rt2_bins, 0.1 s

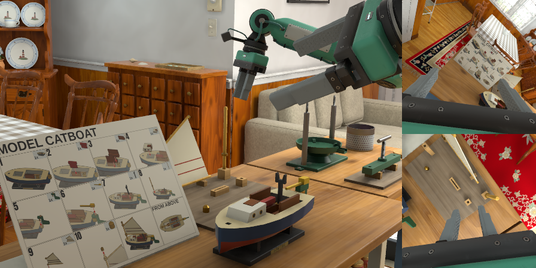R 635 -595 273, 24 17 -96, 56 -83 -1, 33. L 466 317 450, 83 -36 -43, -17 -89 42, 110. Camera 450 995 527, 18 -96 -23, -98 -19 2

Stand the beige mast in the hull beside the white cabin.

0 134 117 130 128 128 124 178 128 128 128 128 128 128 0
